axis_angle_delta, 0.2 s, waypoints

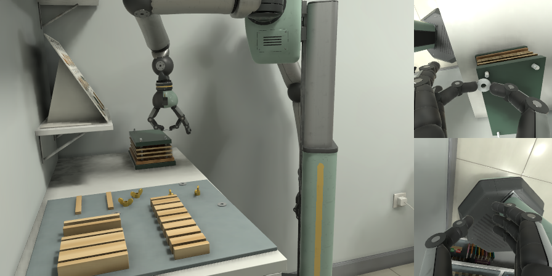R -98 -229 511, 1 0 -100, -71 71 -1, 31, tips 0 -25 145, 23 23 146, 0 24 147, -23 23 146. L 425 99 993, -1 0 -100, 97 22 -1, 17, tips 0 19 129, 23 -78 145, 0 -16 131, -23 -79 145. Base. Camera 32 1357 1236, 19 -96 -21, -98 -19 -3

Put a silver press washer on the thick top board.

right position: 0.0 0.0 0.0; gripper: 3.0; thumb: 0.0 0.0 0.0; index: 0.0 0.0 0.1; middle: 0.0 -0.1 0.0; ring: 0.0 0.0 0.0
left position: 0.3 0.6 -1.2; rotation: -0.53 -0.17 0.83 0.1; gripper: 0.3; thumb: 0.0 -0.5 -0.2; index: 0.0 -0.1 0.0; middle: 0.0 0.8 -0.4; ring: 0.0 0.0 0.0
base: 0.0 0.0 0.0
